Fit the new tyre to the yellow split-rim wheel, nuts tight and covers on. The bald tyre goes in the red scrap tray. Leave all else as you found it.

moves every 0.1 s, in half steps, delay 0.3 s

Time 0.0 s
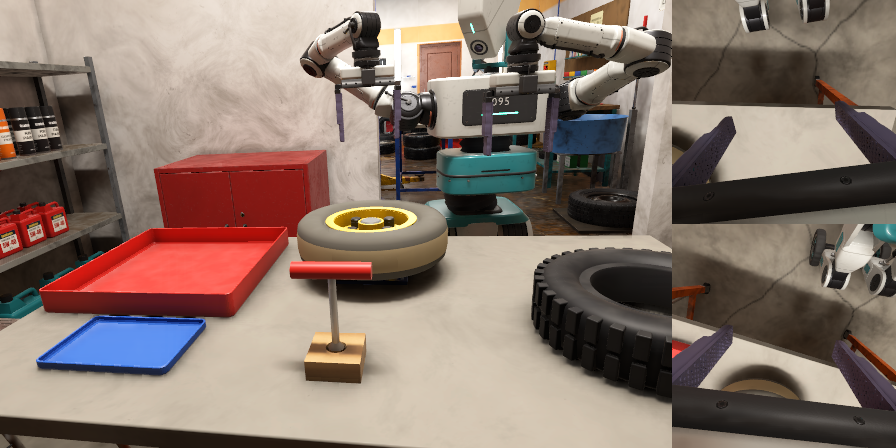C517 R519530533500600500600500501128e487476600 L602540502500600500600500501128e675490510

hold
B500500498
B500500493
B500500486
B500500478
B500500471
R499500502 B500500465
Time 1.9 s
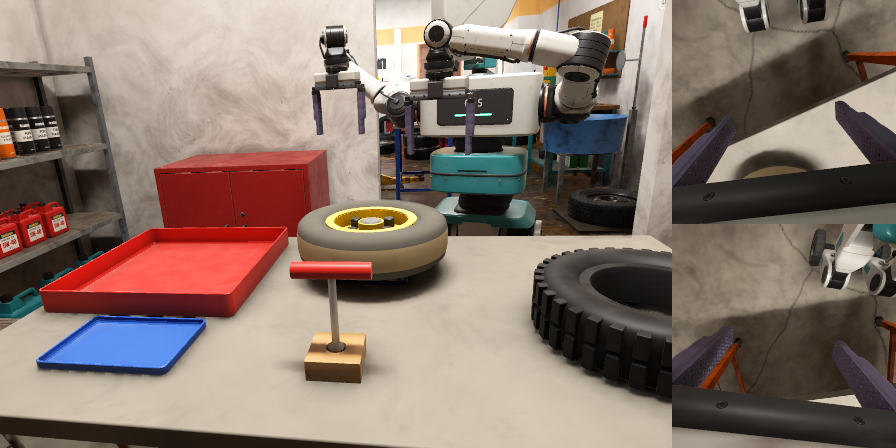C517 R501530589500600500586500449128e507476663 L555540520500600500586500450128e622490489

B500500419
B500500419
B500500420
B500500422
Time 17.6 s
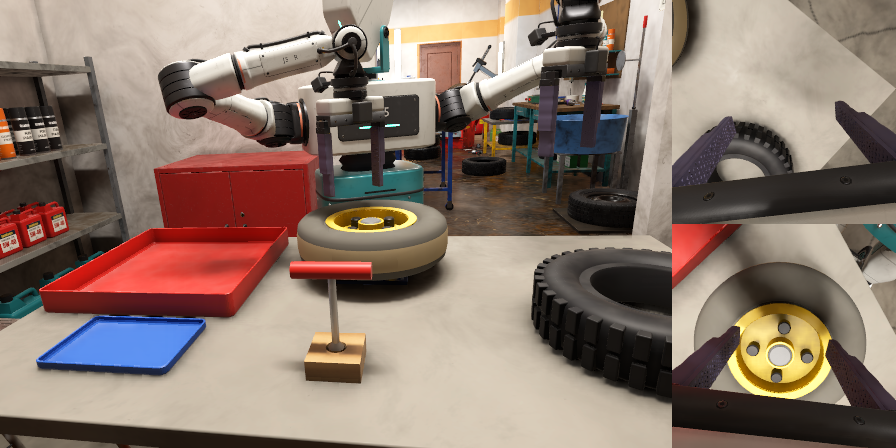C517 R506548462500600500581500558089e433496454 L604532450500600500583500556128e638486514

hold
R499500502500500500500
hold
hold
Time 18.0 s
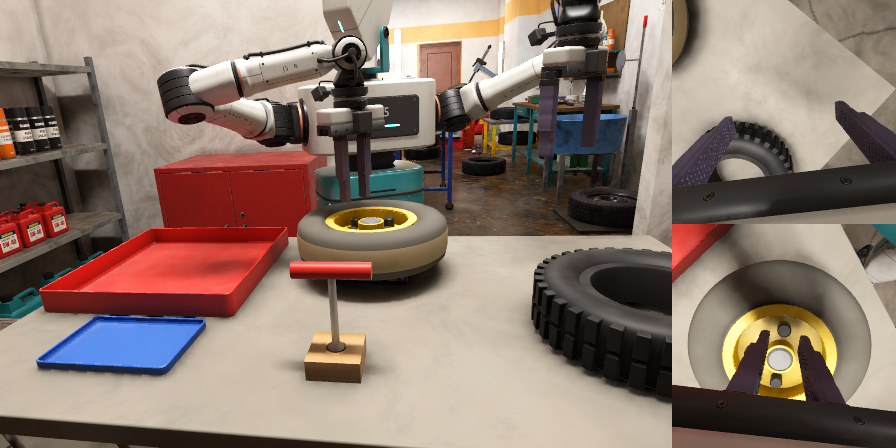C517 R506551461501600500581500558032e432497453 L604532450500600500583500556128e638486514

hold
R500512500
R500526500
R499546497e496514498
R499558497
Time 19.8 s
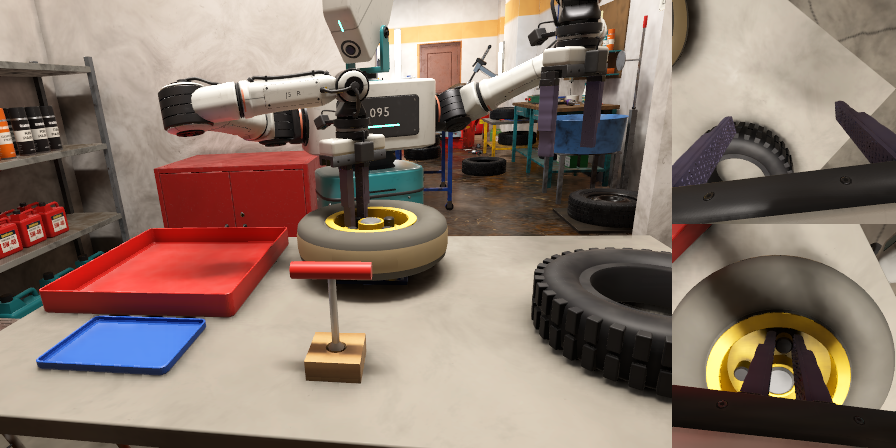C517 R506565462500600500581500558021e432503452 L604532450500600500583500556128e638486514

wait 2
R500486500
R496468498
R486446492500502500500
R471436482500506500500
R442454463500508500500
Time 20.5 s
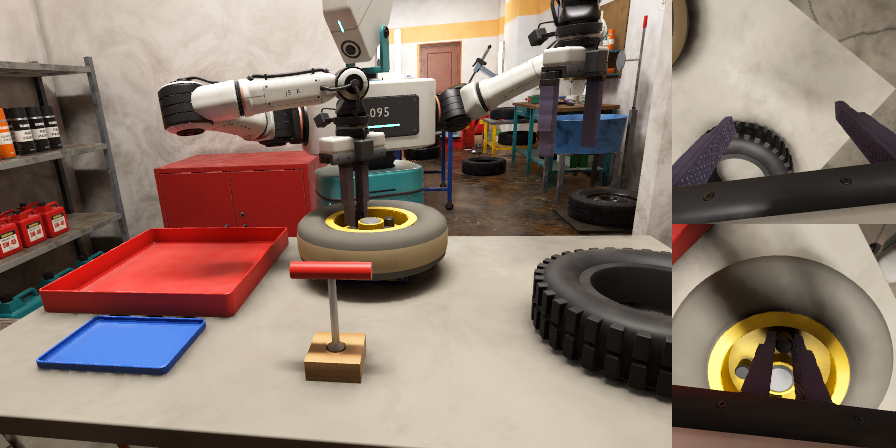C517 R506563461500600500581500558021e432503452 L604532450500600500583500556128e638486514

R415480448502510501500
R405494442502512501500
R405500442499512502500
R405504442499514502500e437516548
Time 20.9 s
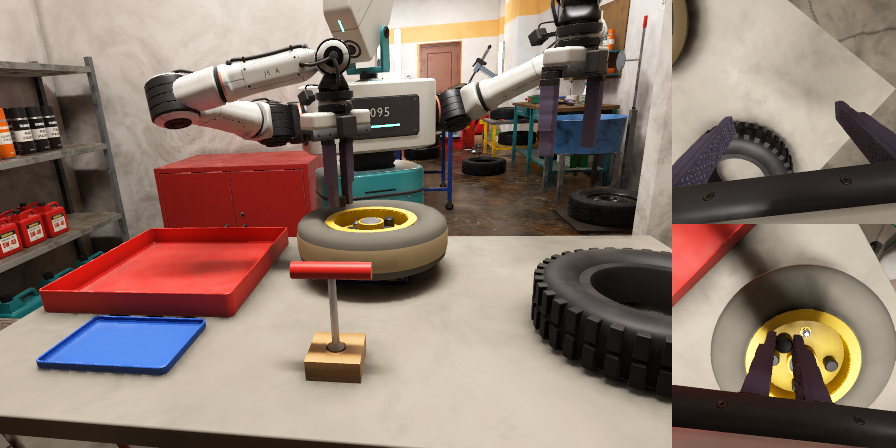C517 R494552454500600500584499553021e420501459 L604532450500600500583500556128e638486514

R405506442499516502500e447516545
R406512440497516501500e455520542
R405518442497514501500e463518539
R407524443499514502500e469514535
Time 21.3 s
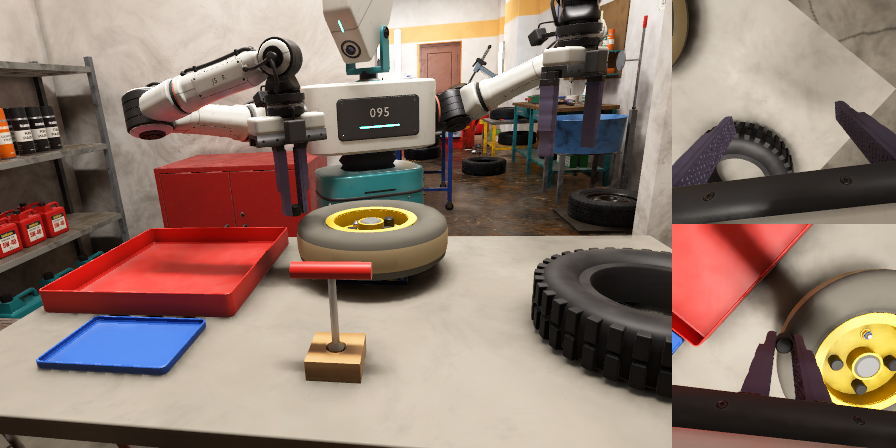C517 R472552440501600501590499544021e406505469 L604532450500600500583500556128e638486514

R407530443499516502500
R408532441499516502500
R409530441497516501500
R409530441497514503500
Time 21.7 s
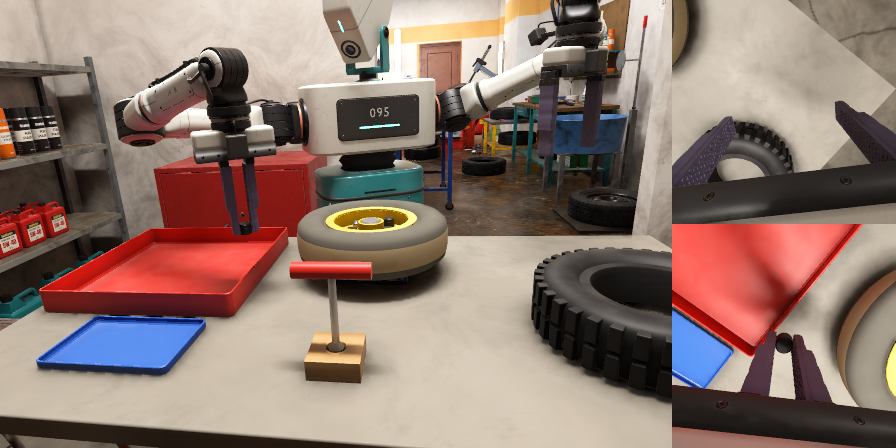C517 R451558428501600501594499533021e398509477 L604532450500600500583500556128e638486514

R409532441498512504500
R409532441499512502500
R411536444497510501500
R423550449497508501500
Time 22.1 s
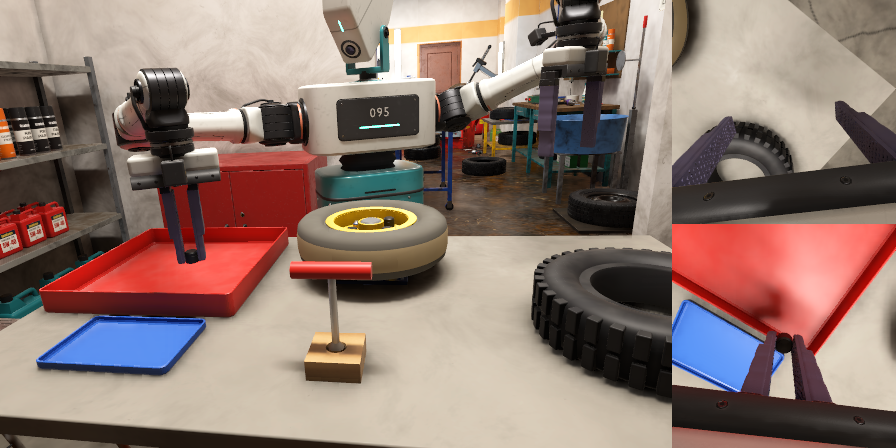C517 R431564415500600501597499523021e396512479 L604532450500600500583500556128e638486514

R440562461497506501500
R467564476e505508493
R489554489
R502538496
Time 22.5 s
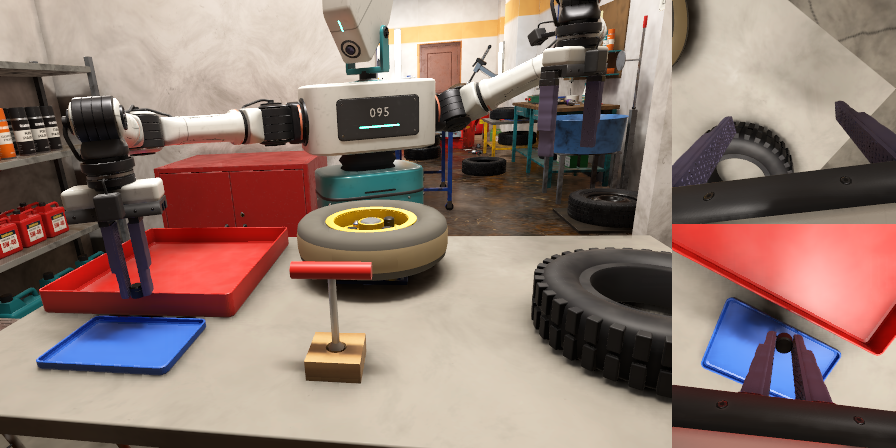C517 R414575404501600501599499516021e398515477 L604532450500600500583500556128e638486514

R503524499499500502500
R501510498
hold
hold
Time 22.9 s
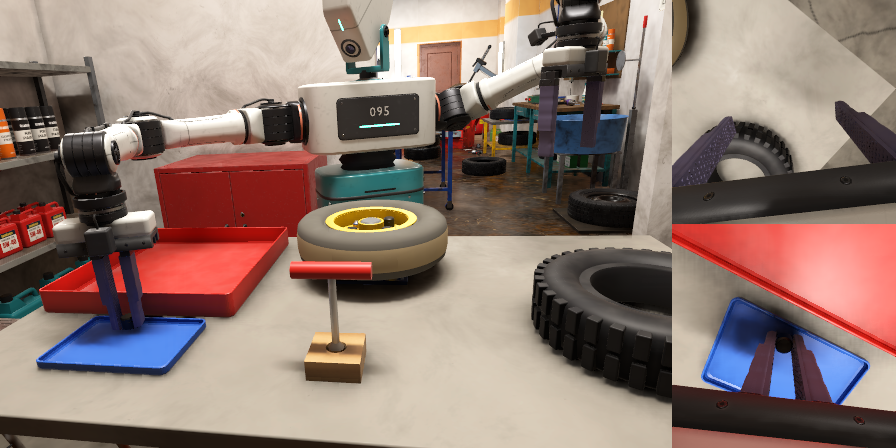C517 R412584403500600500599500516021e398516477 L604532450500600500583500556128e638486514

R502500501500500500512
hold
hold
hold
hold
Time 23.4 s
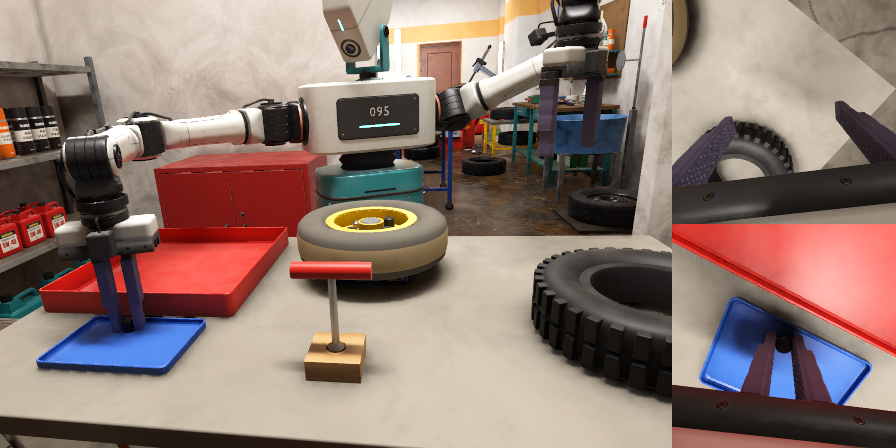C517 R413584403500600500599500516021e398516477 L604532450500600500583500556128e638486514

hold
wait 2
R500488500
R502472501500498500500
R512448503500496500500
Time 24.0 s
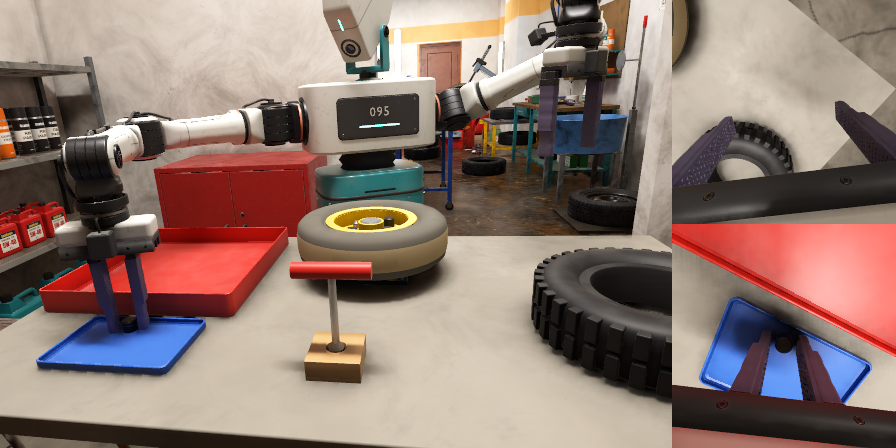C517 R413584403500600500599500516033e398516477 L604532450500600500583500556128e638486514

R527430509500496500500
R554436520500492500500
R581452529500490500500
R596464535502490501500
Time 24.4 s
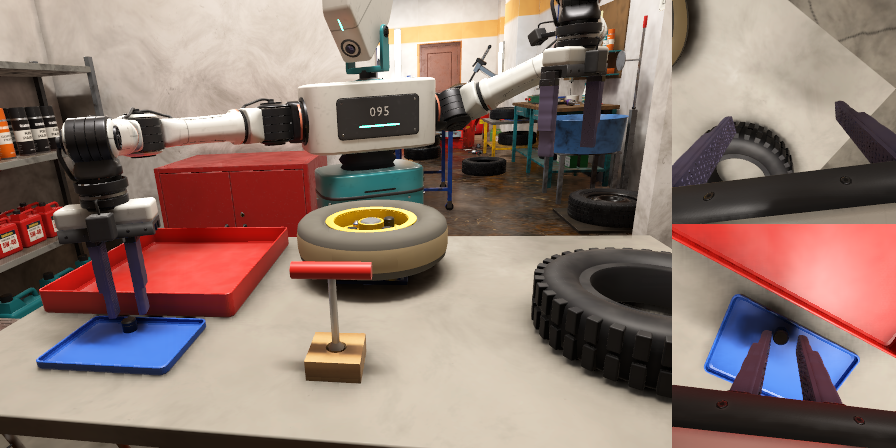C517 R415574404500600500598500518033e398514477 L604532450500600500583500556128e638486514

R600470536503488499500e512486486
R600472536501486498500e516480483
R600470536501486498500
R600470536503486499500
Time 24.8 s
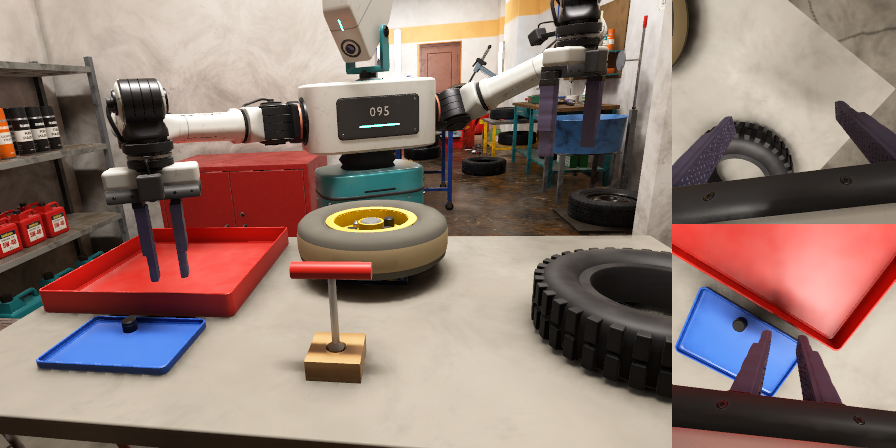C517 R435565411499600500596501527033e399511476 L604532450500600500583500556128e638486514

R600470534503486499500
R600474534501486498500
R600476536501486498500
R600480536501486498500
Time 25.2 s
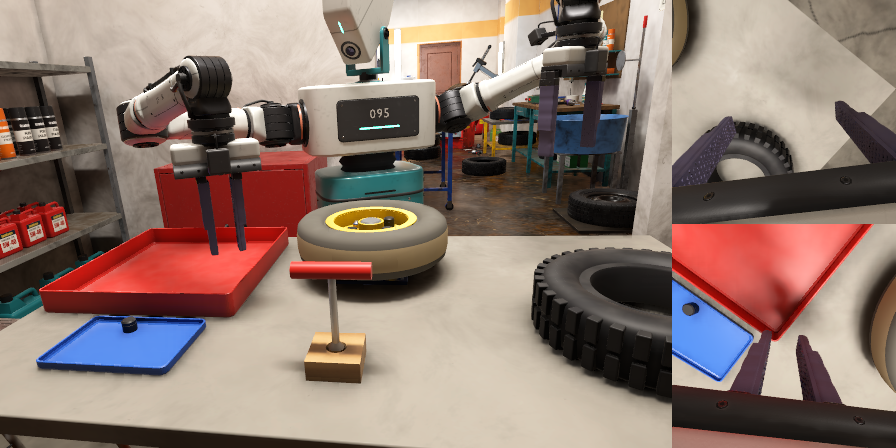C517 R457558419499600500593501537033e405508470 L604532450500600500583500556128e638486514

R602486535501486498500e553480461
R602492535501486498500e559478461
R602496537500486500500
R602500537501488498500
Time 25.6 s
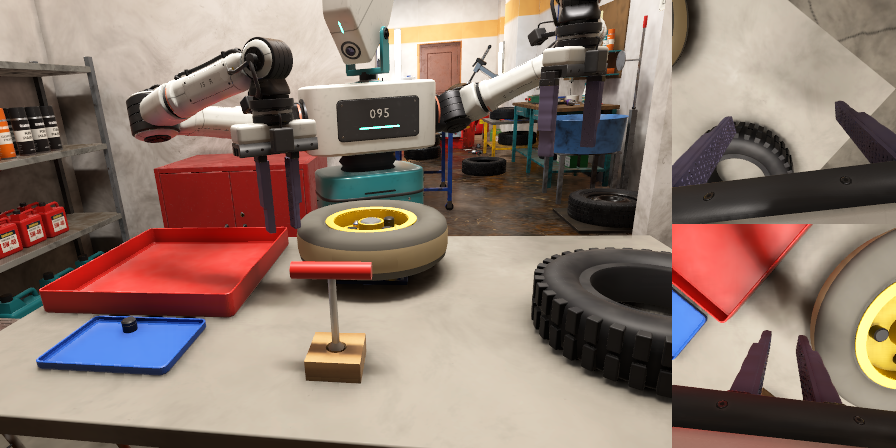C517 R480553428500600500588500547033e415504461 L604532450500600500583500556128e638486514

R603502538501490498500
R602504535501490498500
R599510534501492498500e582490475
R574534526501496498500e559502483
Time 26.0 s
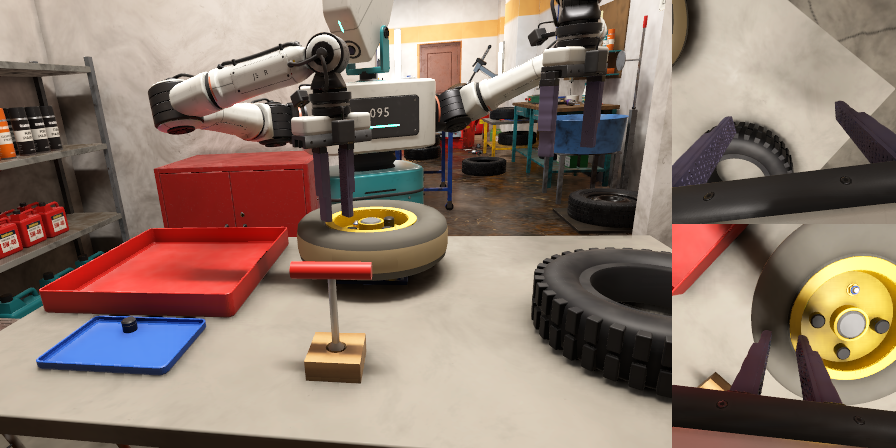C517 R500553435500600500584500554033e427502455 L604532450500600500583500556128e638486514

R545556516
R519554508501498498500
R506536502
R500518500
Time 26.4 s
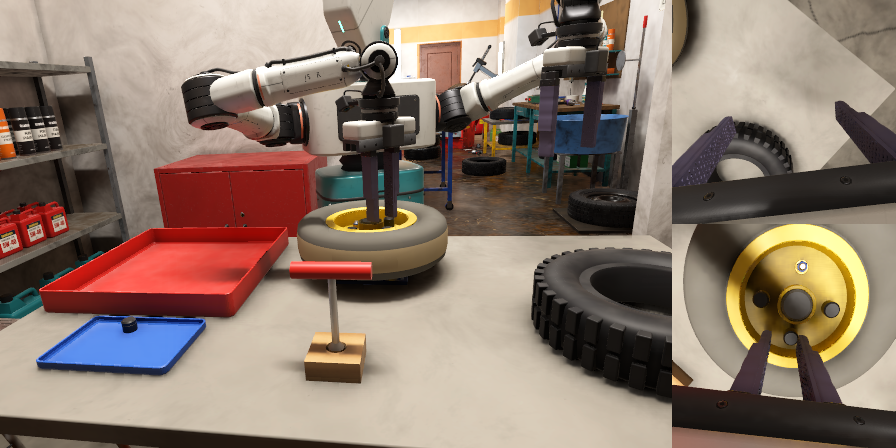C517 R518558442499600500582500558033e444501449 L604532451500600500583500556128e638486514

hold
hold
R500500500500500500484
hold
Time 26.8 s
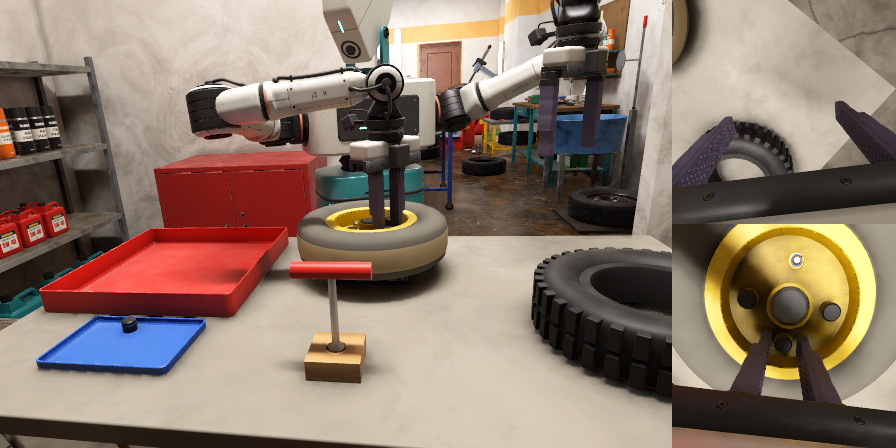C517 R520565443500600500581500559033e445505448 L604532450500600500583500556128e638486514

hold
hold
hold
hold
hold
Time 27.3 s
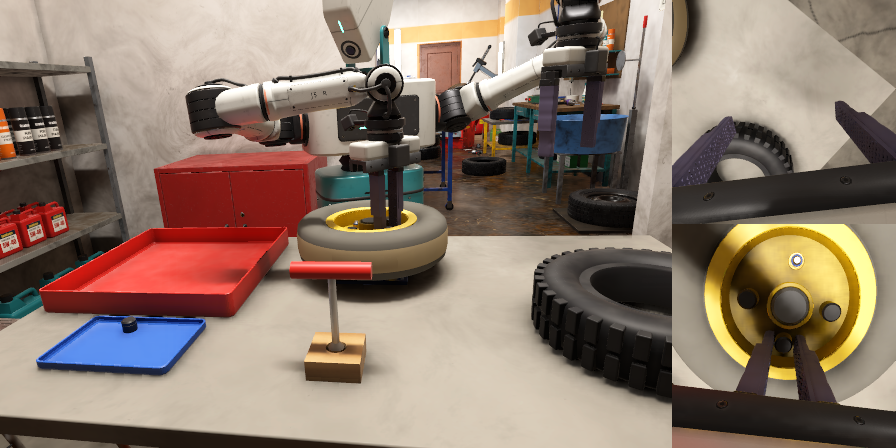C517 R520565442500600500581500559021e445505448 L604532450500600500583500556128e638486514

R500498500500500500494
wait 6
R500484500
R498466499
R484446496500502500500
R465436490500506500500
R435454480500508500500
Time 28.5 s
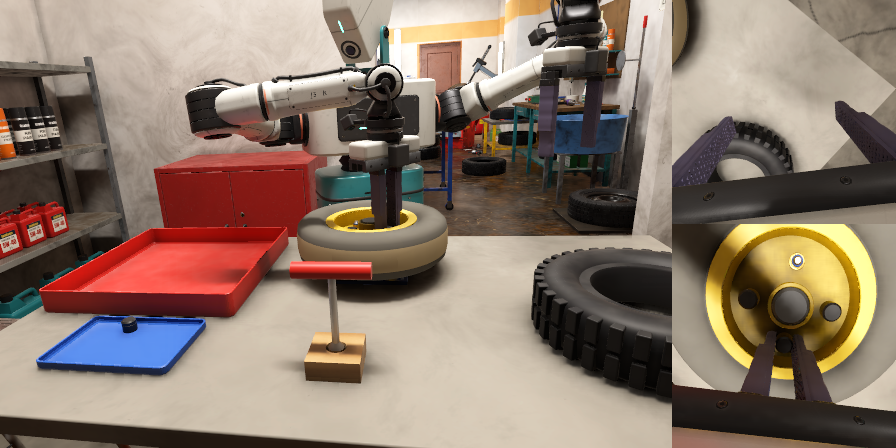C517 R520563442500600500581500559021e445503448 L604532450500600500583500556128e638486514

R406480470499508502500e425494525
R394496468502510501500
R393500467502512501500
R393502467499512502500
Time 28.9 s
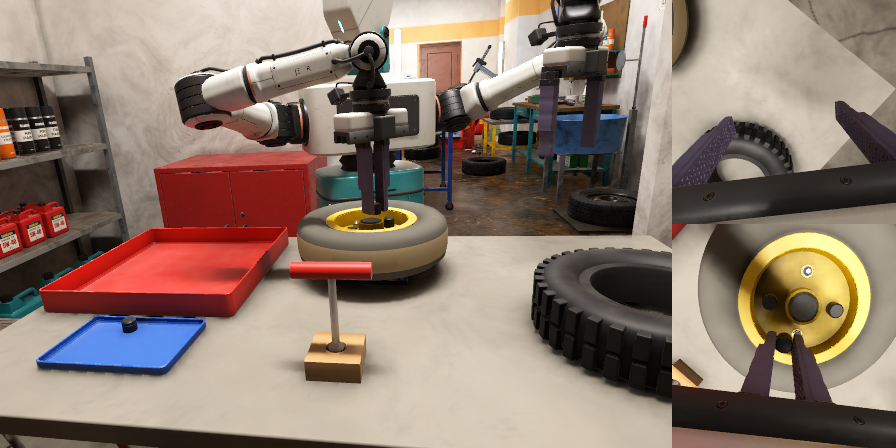C517 R512552440501600500583500555021e438500451 L604532450500600500583500556128e638486514

R395502466499512502500
R395506466499514502500
R393514467499514502500e443512544
R394520468499514502500
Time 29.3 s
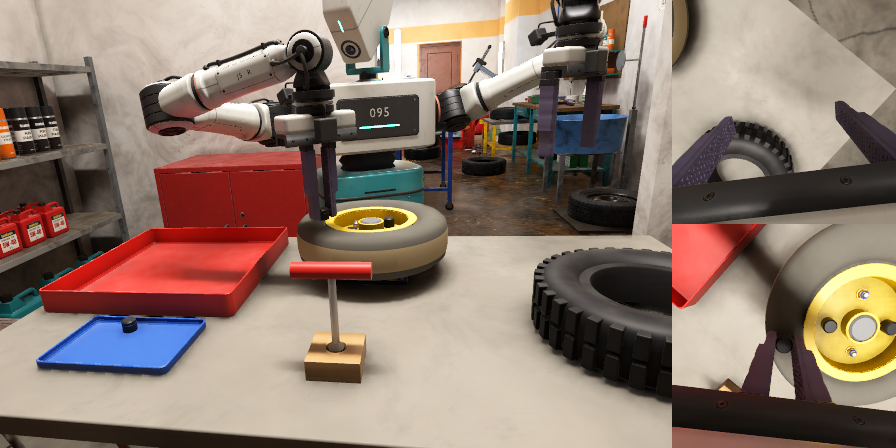C517 R485552431501600500588499547021e416504461 L604532450500600500583500556128e638486514

R397522467499514502500
R397526467499514502500
R397528467500514500500
R397528467500514500500
